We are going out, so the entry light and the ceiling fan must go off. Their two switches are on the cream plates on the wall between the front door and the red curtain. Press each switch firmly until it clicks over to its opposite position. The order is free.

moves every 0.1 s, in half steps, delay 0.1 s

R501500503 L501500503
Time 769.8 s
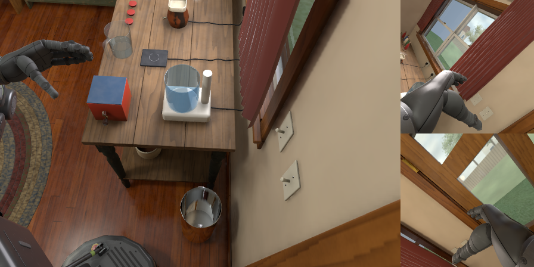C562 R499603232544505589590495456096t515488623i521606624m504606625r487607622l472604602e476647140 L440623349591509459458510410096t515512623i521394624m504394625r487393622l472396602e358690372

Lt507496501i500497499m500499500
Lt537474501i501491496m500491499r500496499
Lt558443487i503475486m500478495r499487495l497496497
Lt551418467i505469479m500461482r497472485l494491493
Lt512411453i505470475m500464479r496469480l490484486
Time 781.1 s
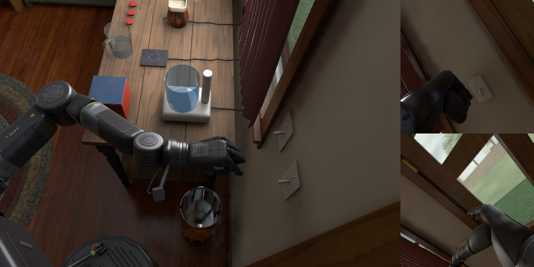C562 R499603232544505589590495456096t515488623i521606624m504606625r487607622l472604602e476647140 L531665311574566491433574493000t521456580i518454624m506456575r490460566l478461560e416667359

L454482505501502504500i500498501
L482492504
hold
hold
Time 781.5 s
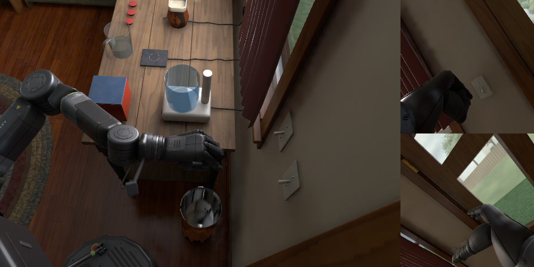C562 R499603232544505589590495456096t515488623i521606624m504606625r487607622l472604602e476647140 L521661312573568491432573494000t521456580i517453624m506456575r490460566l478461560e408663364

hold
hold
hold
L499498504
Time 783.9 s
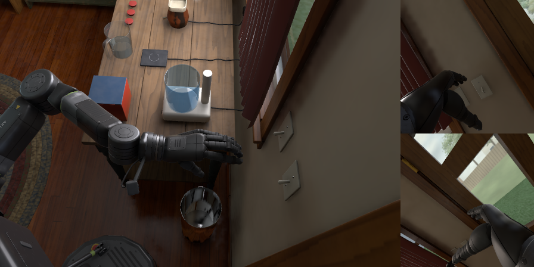C562 R499603232544505589590495456096t515488623i521606624m504606625r487607622l472604602e476647140 L521661312573568491431573494096t515512623i521394624m504394625r487393622l473397603e408663364

done
